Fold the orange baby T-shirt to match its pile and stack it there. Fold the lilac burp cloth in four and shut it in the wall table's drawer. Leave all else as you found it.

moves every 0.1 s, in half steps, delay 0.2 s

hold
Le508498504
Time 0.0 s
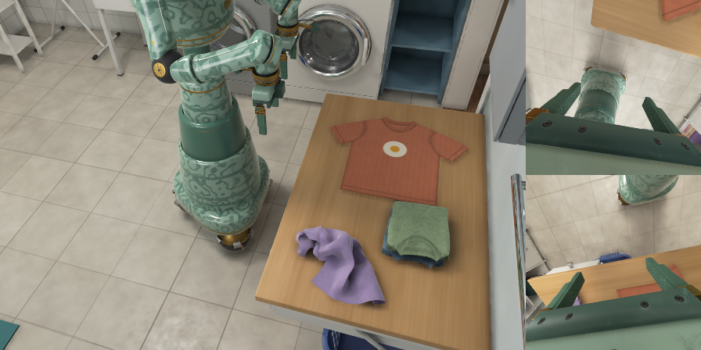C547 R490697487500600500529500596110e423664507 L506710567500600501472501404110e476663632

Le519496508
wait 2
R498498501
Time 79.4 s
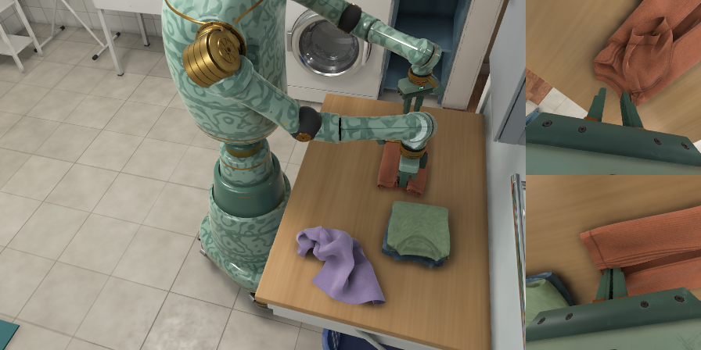C547 R584746465499600500528500596002e512692473 L604738536500600501402500480026e556681589

L499508498498530501503
L499508498498528501500
L499508498500526500500
L497508500500524500500
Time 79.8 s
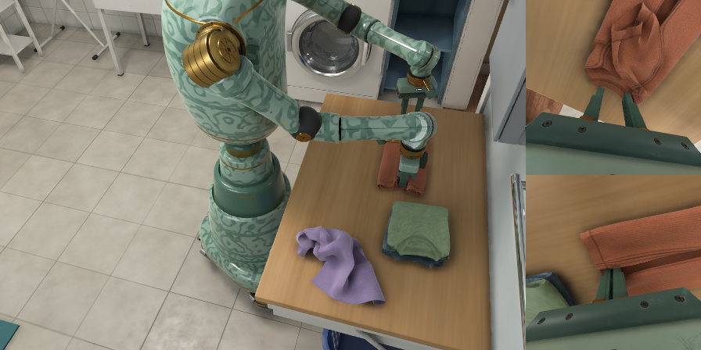C547 R584746465499600500528500596002e512692473 L604740536499600500400499504033e556681589

L497508500500522500500
L499508498500522500500
L499506498500520500500
L500504500
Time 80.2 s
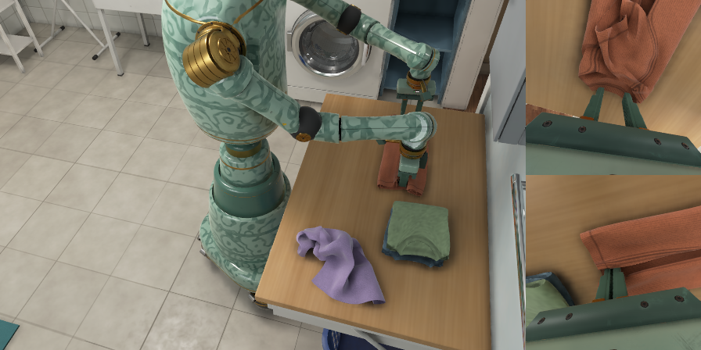C547 R584746465499600500528500596002e512692473 L603742536499600501402499521033e556682588

hold
hold
hold
L499502498
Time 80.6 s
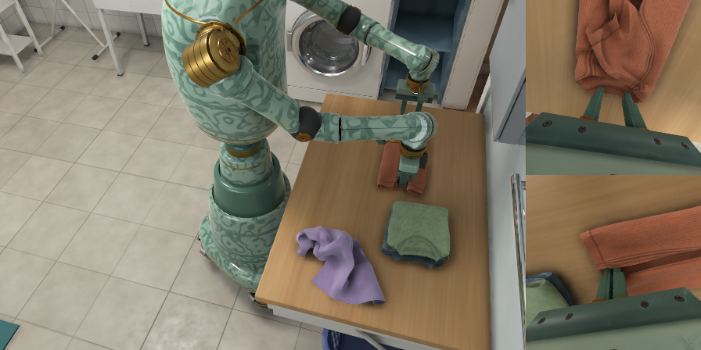C547 R584746465499600500528500596002e512692473 L603743535499600501404499528033e556682588

L499508498499502498500
L499512498
L498512497
L498512497
L499510498
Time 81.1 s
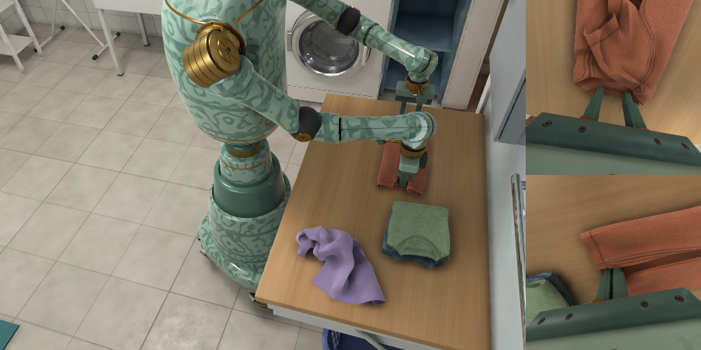C547 R584746465499600500528500596002e512692473 L603745535500600500404500528033e555683588

hold
hold
L499500498
hold
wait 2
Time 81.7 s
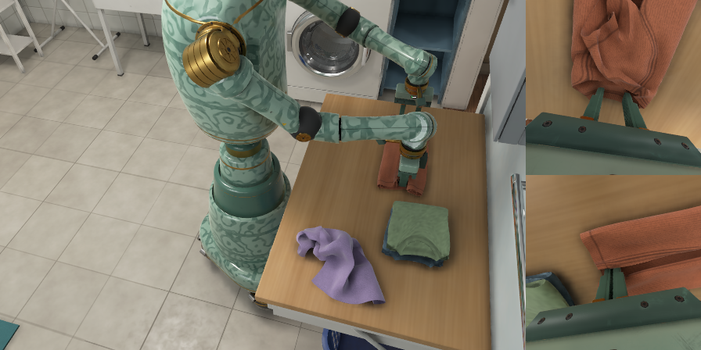C547 R584746465499600500528500596002e512692473 L603746535500600500404500528033e555683587

hold
L500502500
L500504500
L500504500
L500506500
hold
L498504501500500500494
hold
L500506500
hold
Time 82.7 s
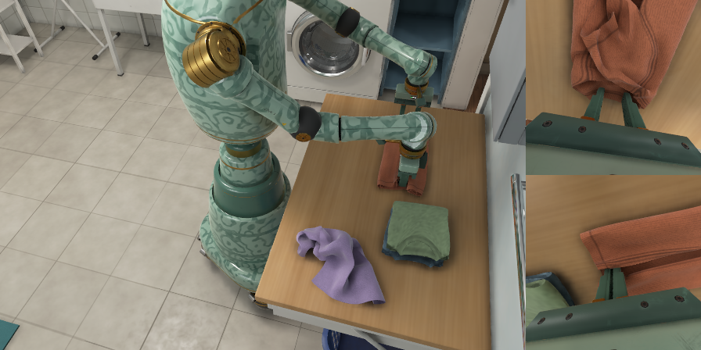C547 R584746465499600500528500596002e512692473 L603746535500600500404500528028e555683587

L500504500500500500495
hold
L498506501500500500495
hold
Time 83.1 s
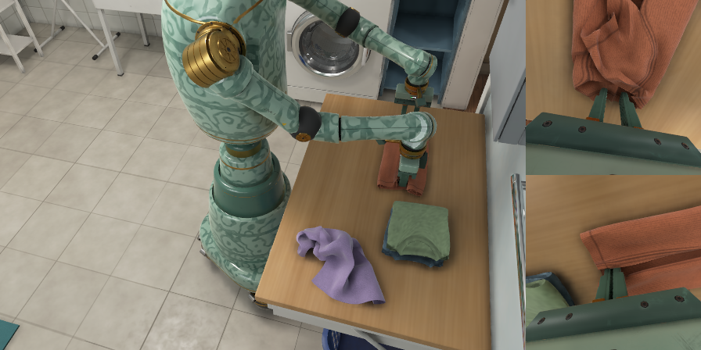C547 R584746465499600500528500596002e512692473 L603746535500600500404500528023e555683587

L498504501500500500495
hold
L500506500500500500496
hold
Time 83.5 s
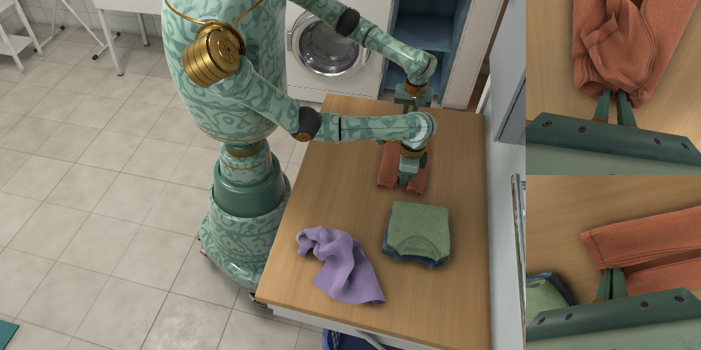C547 R584746465499600500528500596002e512692473 L603746535500600500404500528014e555683587

L501506502502500499497
hold
L498504501500500500495
hold
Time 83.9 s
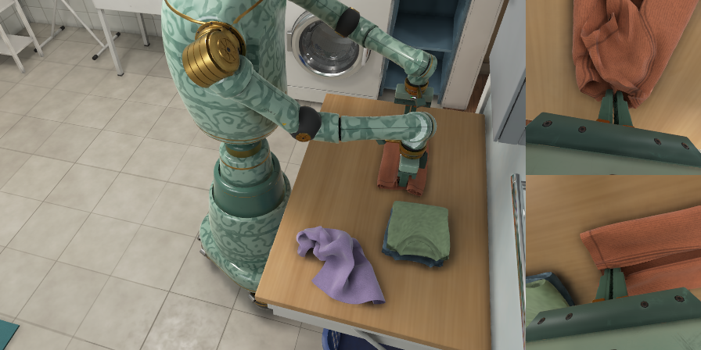C547 R584746465500600500528500596002e512692473 L603746534500600500404500529004e555683587

hold
hold
L500506503
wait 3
R498498501 L499498498
R500490503e497504492 L499488498
R501484502e497504487 L499480496
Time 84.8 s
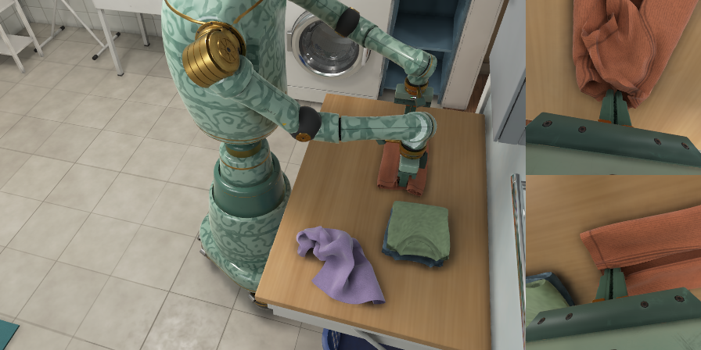C547 R584746465499600500528500596002e512692473 L603746535500600500404500529002e554683588

R501480502e498500484 L498476494
R500478503502500499500 L497474492
R501478502 L498474491
R501478502 L498472491
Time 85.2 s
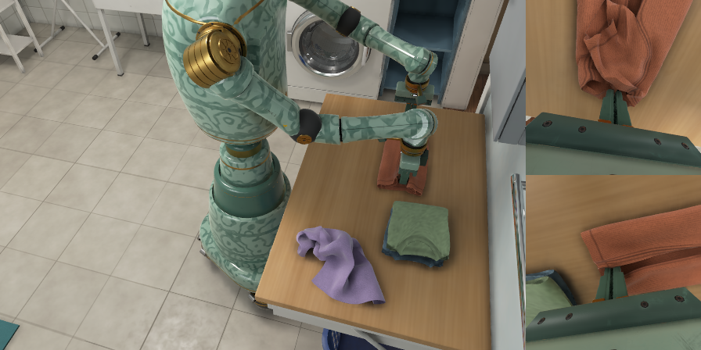C547 R585742466499600500528500596002e512692471 L603742533500600500404500529002e555682588

R502474503 L499470488
R501474502 L497468487
R504472502 L498468484
R506472501 L498466481
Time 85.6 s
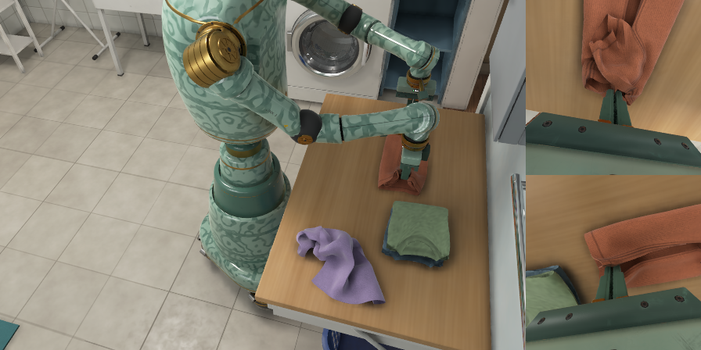C547 R585737466500600500528500596002e513692470 L603737531500600500404500528002e557680587

R506470501 L498464478501500502500
R507472499 L499464476
R509472498 L499464473
R510472500 L502466473
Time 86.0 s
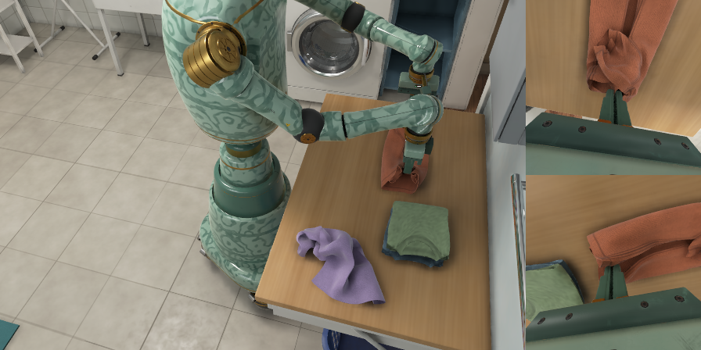C547 R586732466500600500528500596002e515690469 L602729527500600500404500528002e559677584

R510470500 L502466476
R510470500 L503466478
R509470498e512488486 L504468482
R509472498e512488486 L505468484
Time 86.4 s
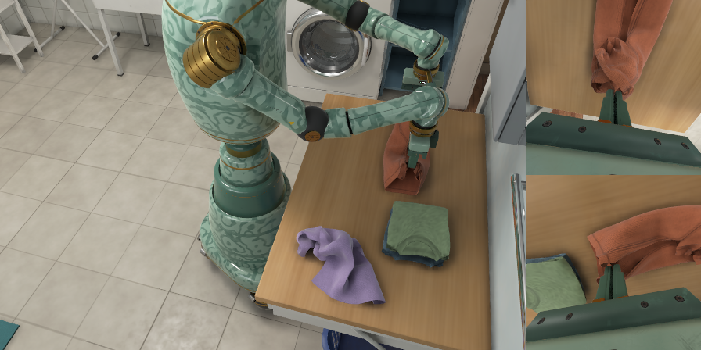C547 R588726466500600500528500596002e518687468 L603722522500600500404500528002e562673580

R509472498e511486489 L503470485
R508474501e511486494 L505472486
R507476499e511486494 L506474488
R507478499e511486494 L506476488
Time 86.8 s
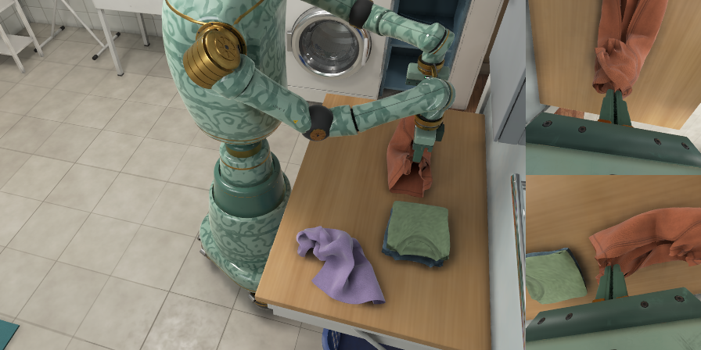C547 R590720466500600500529500596002e520684466 L604716518500600500404500528002e564670577

R509478498e509486493 L504478489
R507480499 L504480492
R504482499 L505482494
R504488499
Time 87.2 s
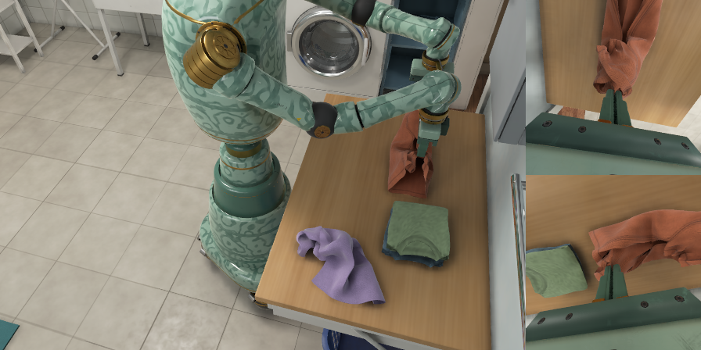C547 R592715466500600500528500596002e523681464 L605711516500600500404500528002e565667574

R502496499
L500498500
R497498500499500498500
hold
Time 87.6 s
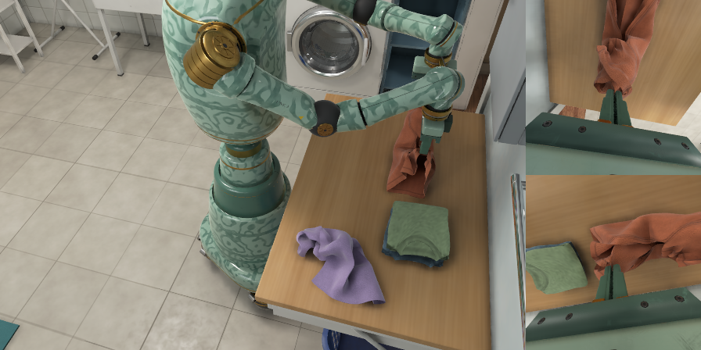C547 R593714466500600500528500596002e523680464 L606710515500600500404500528002e565666574

hold
hold
hold
hold
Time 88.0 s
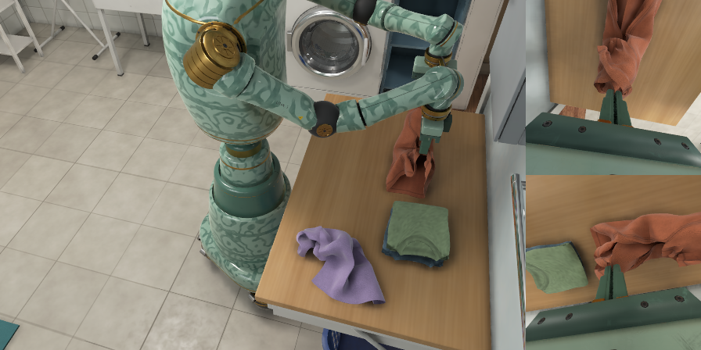C547 R593713466500600500528500596002e523681464 L606709515500600500404500528002e565666574

hold
hold
hold
R498504501 L497504502
R497510500 L496510505
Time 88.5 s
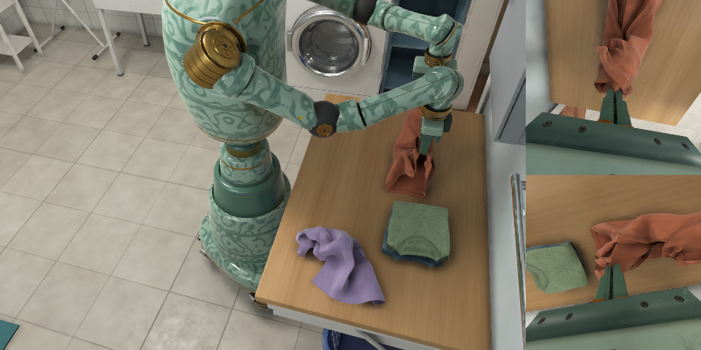C547 R593713466500600500528500596002e523681464 L606709515500600500404500528002e565666574

R496512501 L496512508
R496512501 L496512508
R496512501 L495514509
R494514499 L495516509
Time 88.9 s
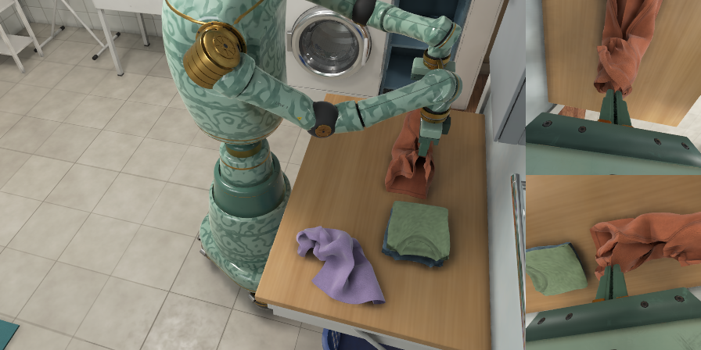C547 R592716466500600500528500596002e522682465 L605712516500600500404500528002e565668575

R493516501 L496518511
R493518501 L496518511
R494518499 L494520512
R493520501 L495520514
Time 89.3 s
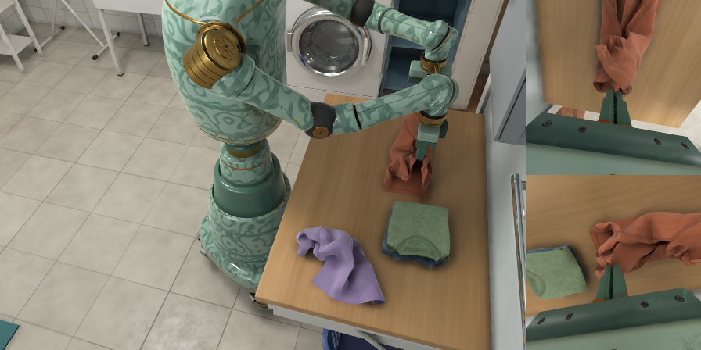C547 R591720466500600500528500596002e521684466 L605716519500600500404500528002e564670577

R493524501 L497522515
R492524499 L497524515499500498500
R492526499 L497524515
R492526499 L497524515
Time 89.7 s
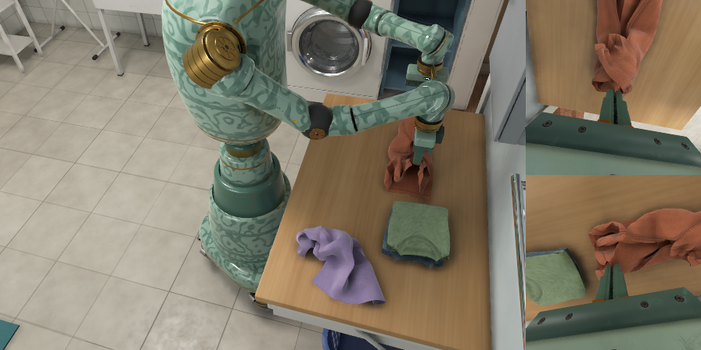C547 R590724466500600500528500596002e519686468 L604721522500600500404500528002e562673580

R490526500e492510499 L499524518
R490526500 L498524520
R492526499 L496524518
R492524499 L498524517
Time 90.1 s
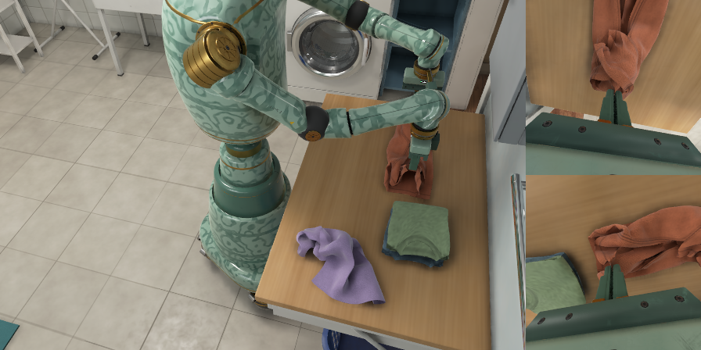C547 R588730465500600500528500596002e516688468 L604726525500600500404500528002e560676583

R492526499 L499524516
R493526498 L499520516
R496522498 L500518513
R496520498 L500518513
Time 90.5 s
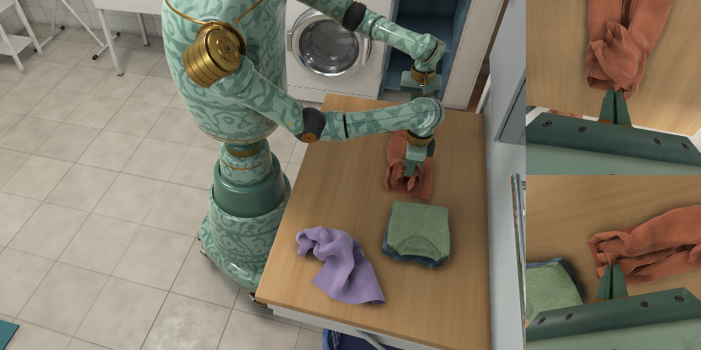C547 R587736465500600500528500596002e514690470 L604731528500600500404500528002e559678585

R497520500 L500516510
R499520498 L499512508
R498518497 L501512507
R498514497 L501512507
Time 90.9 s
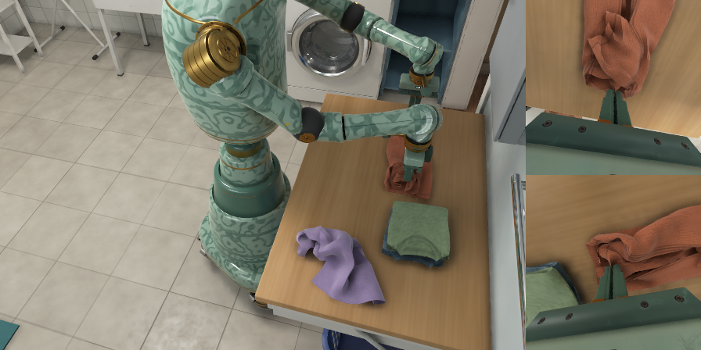C547 R586740465500600500528500596002e514690471 L604734531500600500404500528002e558679587

R499514498 L499510506
R499512498 L499508506
R498508501
hold
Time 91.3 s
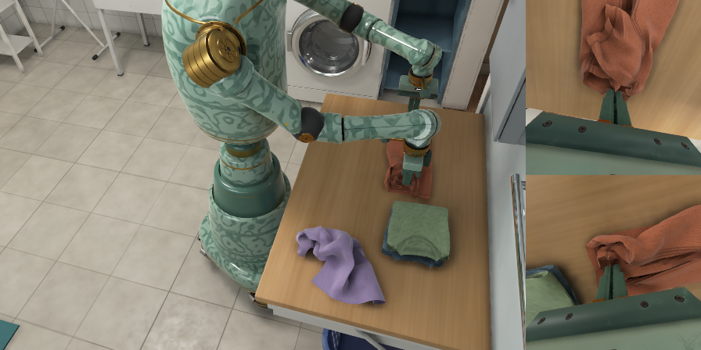C547 R586744464500600500528500596002e514690471 L604737532500600500404500528002e557680587

L500500500
R499498498
hold
R499500498501502502508
R499500498
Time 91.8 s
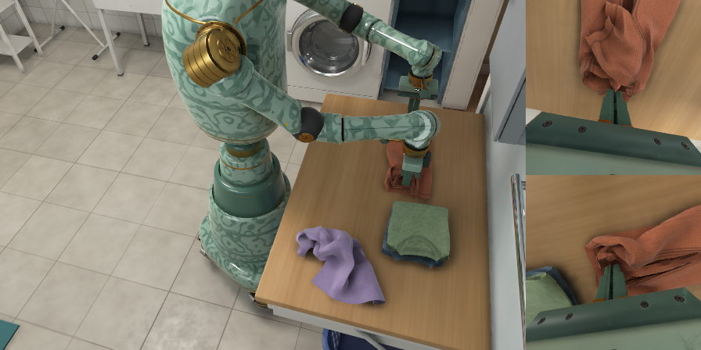C547 R586744464500600500528500596002e513691471 L604737532500600500404500528002e557680587

R498498494500500500510
R497498492
R497498492500500500509
R498498491
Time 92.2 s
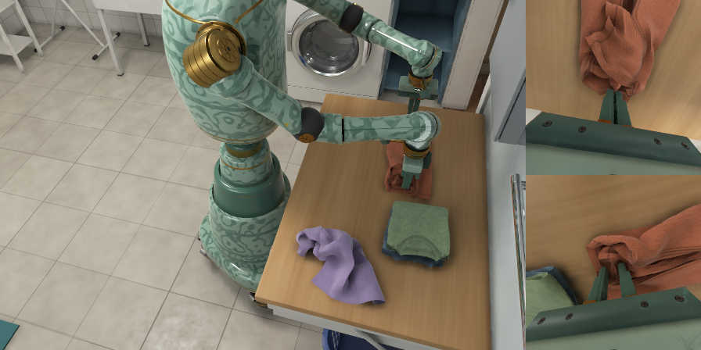C547 R586744463500600500529500596019e513691471 L604737532500600500404500528002e557680587

R498496491
R498498494
hold
hold
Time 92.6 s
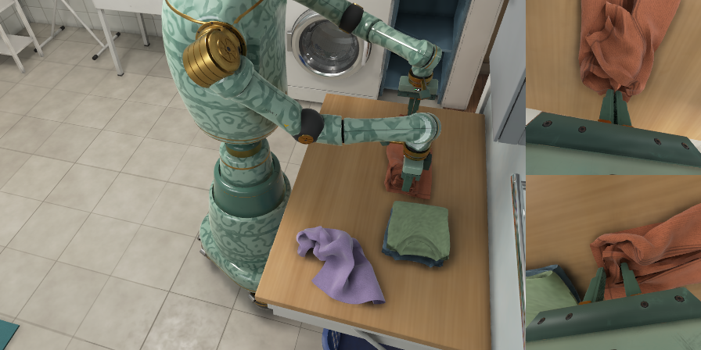C547 R586744462500600501529500596028e513691470 L604737532500600500404500528002e557680587

hold
R500484500e499502493
R500470500e500502490
R500462500497498500500e500500490
R498460501
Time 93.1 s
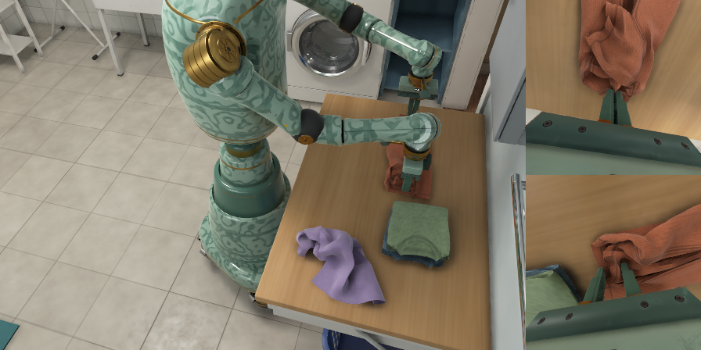C547 R586742462500600500529500596028e513691469 L604737532500600500404500528002e557680587

R498458501500494500500
R500462500500486500500
R502466503500478500500
R503468508500470500500
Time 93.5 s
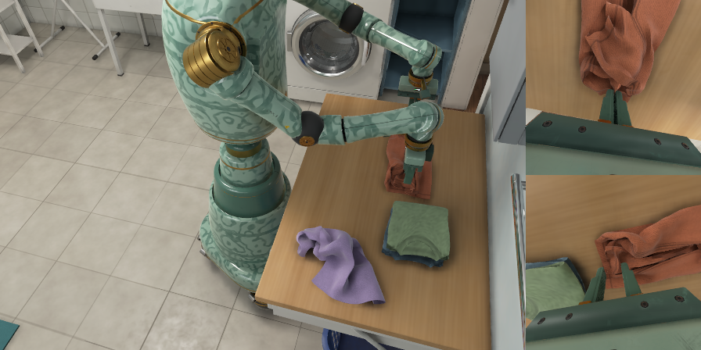C547 R586733462500600500526500597028e514691467 L604737532500600500404501528002e557680587

R503470510501468502500
R504474512501470502500
R505482514500472500500
R505488514500476500500
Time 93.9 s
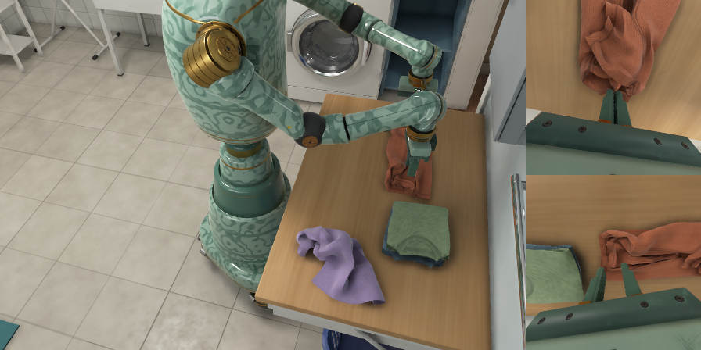C547 R586727463500600499505501600028e516689464 L604737532500600500404501528002e557680587

R504492512500480500500e507492492
R503496510500484500500
R502498506500490500500
hold
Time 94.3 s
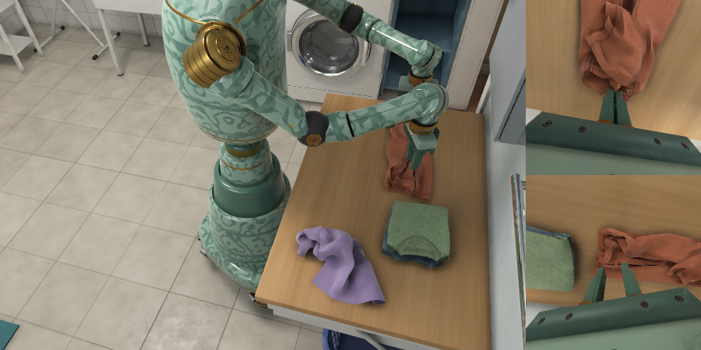C547 R588725466500600499488501599028e517688463 L604737532500600500404501528002e557680587

hold
hold
R497498502500492500500
R496500505500486500500
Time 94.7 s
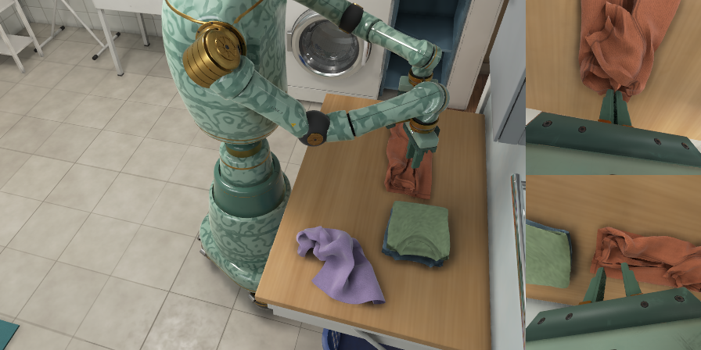C547 R588725467500600499485501599028e517687463 L604737532500600500404500528002e557680587

R498500507500482500500
R498500507502482499500
R498500507502480499500
R496500508500476500500
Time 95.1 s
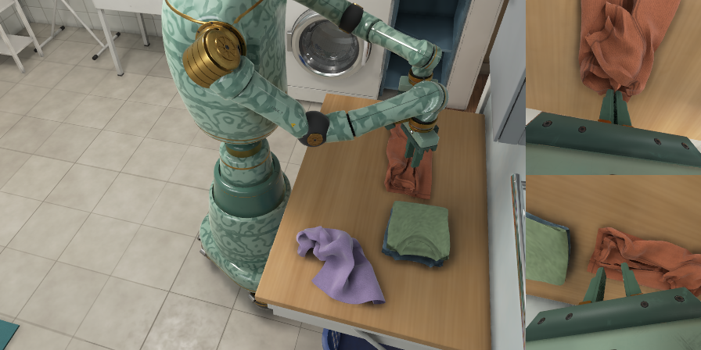C547 R588725468500600499474501596028e517688463 L604737532500600500404500528002e557680587

R496500511500474500500
R496500511500474500503
R496502511501472502500
R496504511501468502500e500502490
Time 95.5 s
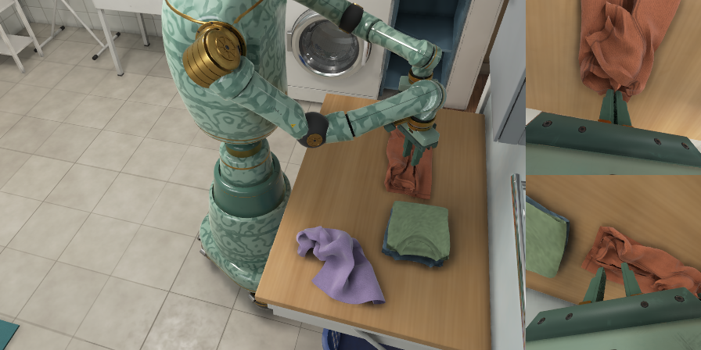C547 R587725470500600499457501590031e516688463 L604737532500600500404500528002e557680587

R496504511502466499500e499502488
R497504510502466499500e497502492
R496506511502466499500e498502497
R494508512500466500500
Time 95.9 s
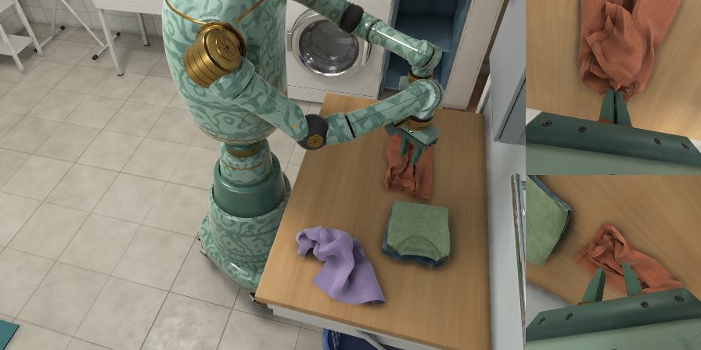C547 R586726472500600500436500577031e516688461 L604737532500600500404501528002e557680587

R496506511500468500500
R497506510500468500500
R497508510500470500500
R496510508502472499503
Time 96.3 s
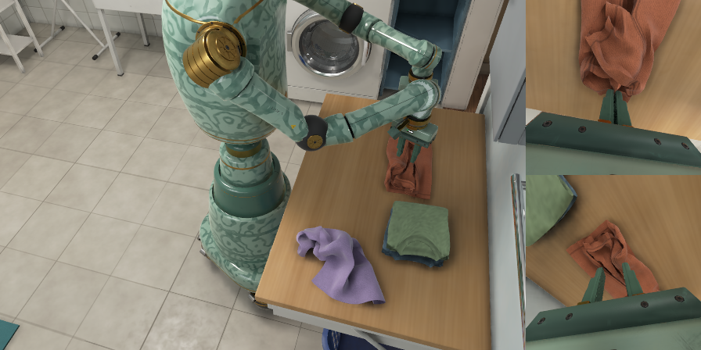C547 R586728474500600500419500559031e516689461 L604737532500600500404500528002e557680587

R498512507502474499500
R498514504500476500500
R498516507500478500500
R498516507500480500500
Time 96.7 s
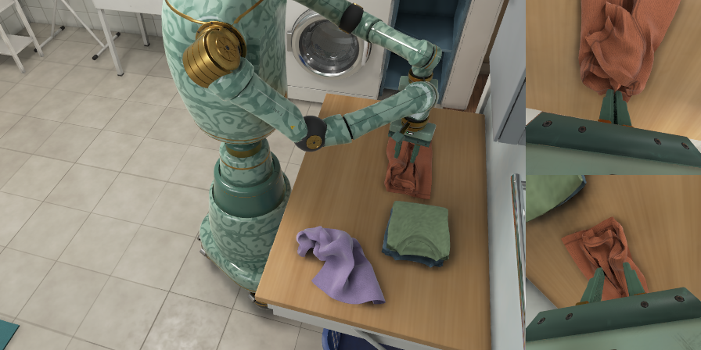C547 R585731476500600500409500542034e515689461 L604737532500600500404501528002e557680587

R498516507500482500500
R498516504500484500500
hold
hold
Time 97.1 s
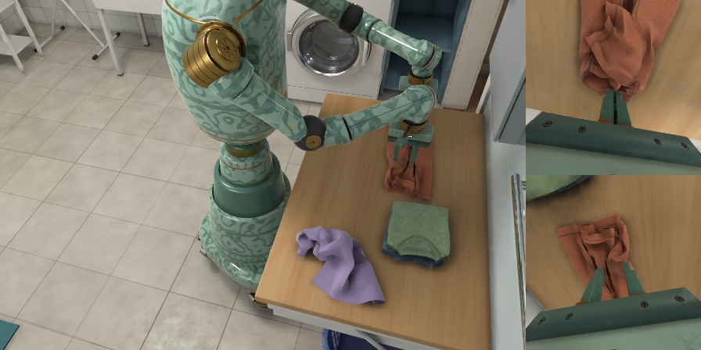C547 R585734477500600500404500529034e514690462 L604737532500600500404501528002e557680587

hold
hold
R500506500
R501514502
R500520503
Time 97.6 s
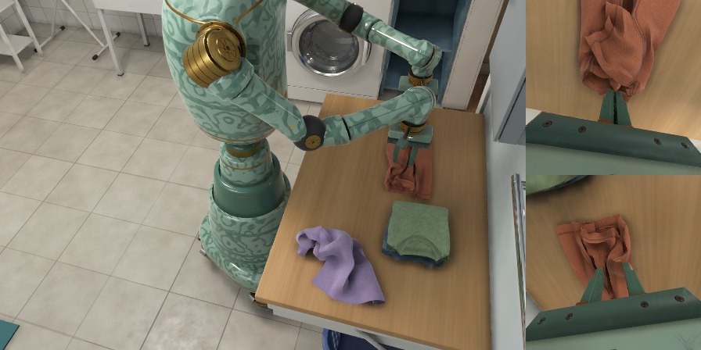C547 R585735477500600500404500528034e514690463 L604737532500600500404501528002e557680587

R500524503
R500526500
R501524502
R501520502
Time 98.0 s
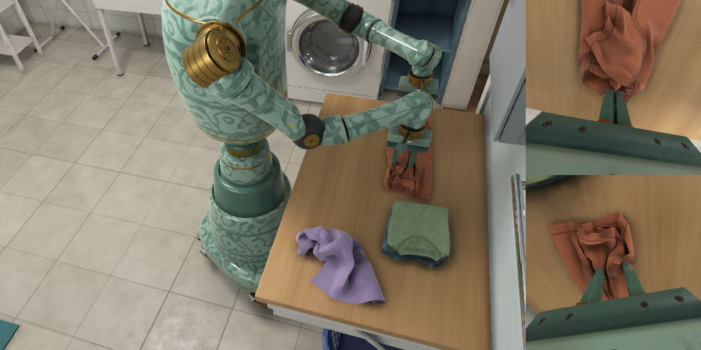C547 R585740477499600500404499528034e514691465 L604737532500600500404501528002e557680587

R501516502
R500508500
R500502500
hold
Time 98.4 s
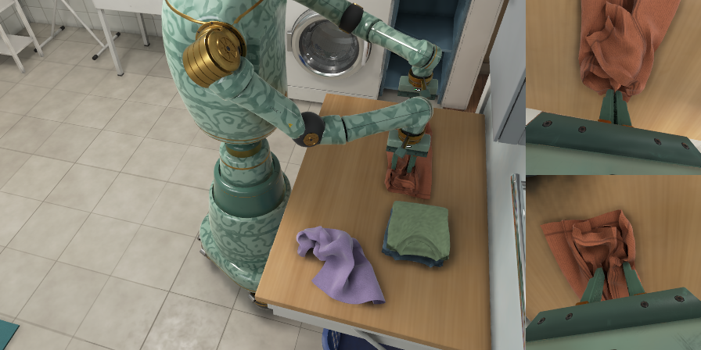C547 R586744477500600500404499528034e514691467 L604737532500600500404501528002e557680587

hold
R502500499499500498492
R503500498499500498490
R503500498500500500496
R504498499502500499490
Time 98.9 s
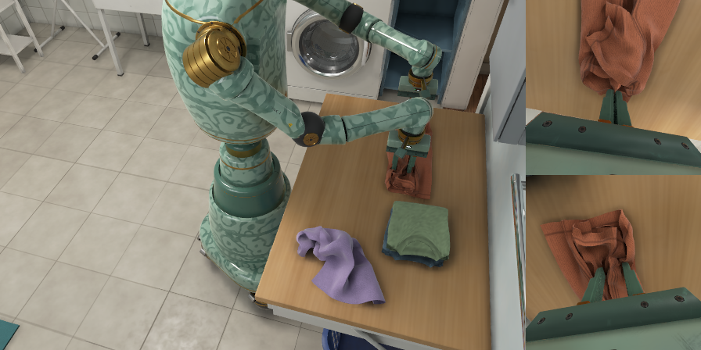C547 R586744477500600500404500528024e514691467 L604737532500600500404501528002e557680587

R504498499
R504498499499500498496
R504498499
R504498499500500500496
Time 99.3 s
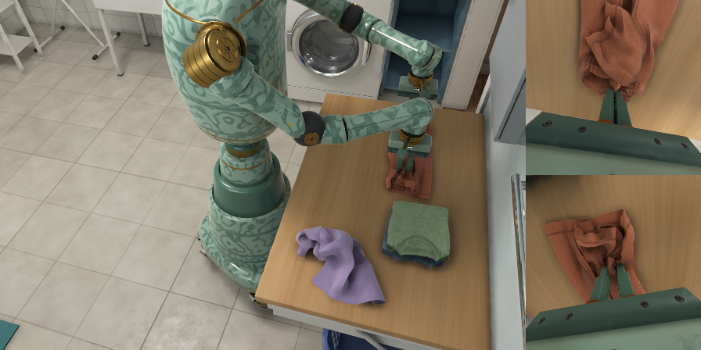C547 R587744477501600500404500528011e514690467 L604737532500600500404501528002e557680587

R503500498
R503500498
R503500498
R503500498
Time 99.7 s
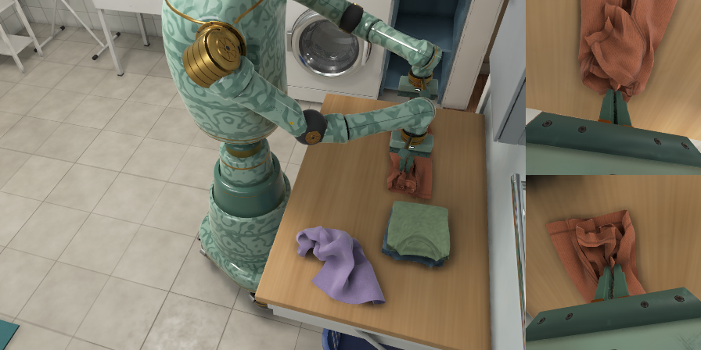C547 R588744477500600500404500528005e515689467 L604737532500600500404501528002e557680587

R502500499
hold
hold
R499492498
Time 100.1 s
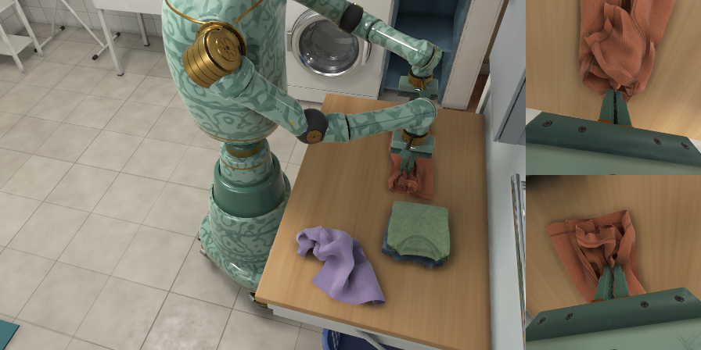C547 R589744476501600500404500528005e516689467 L604737532500600500404501528002e557680587

R497484500
R494480499
R494478499
R492476499
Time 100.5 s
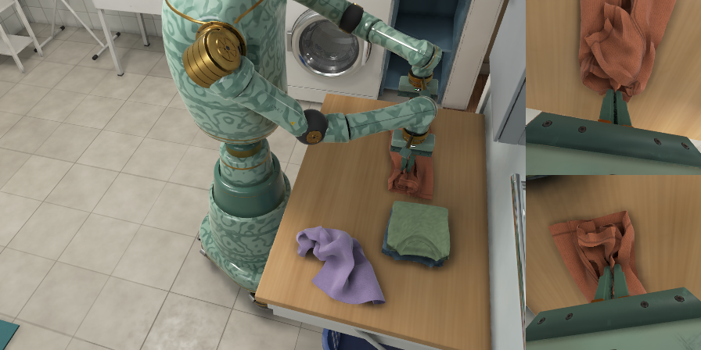C547 R588741476501600500404501529005e515689466 L604737532500600500404500528002e557680587

R492476499
R489476499e497504480
R486476498498498501500
R480476500
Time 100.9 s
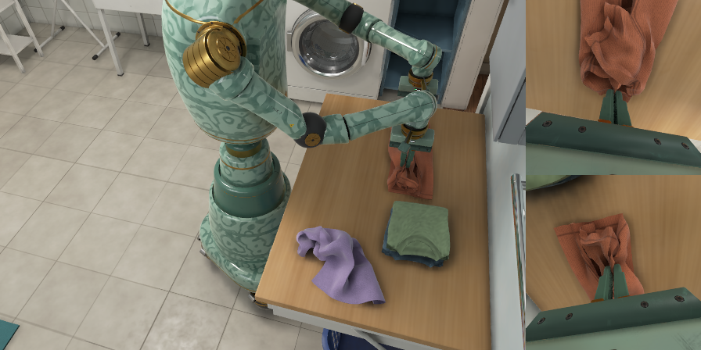C547 R586736476501600500404501529004e514690464 L604737532500600500404500528002e557680587

R477476500501500502500
R472476499
R469478499
R466482501
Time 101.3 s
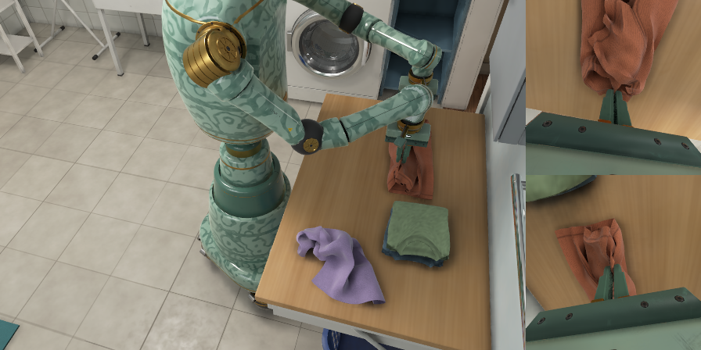C547 R582731476501600500404501528004e512692459 L604737532500600500404500528002e557680587

R464488503
R467492503
R471498502498500501495
R474502502
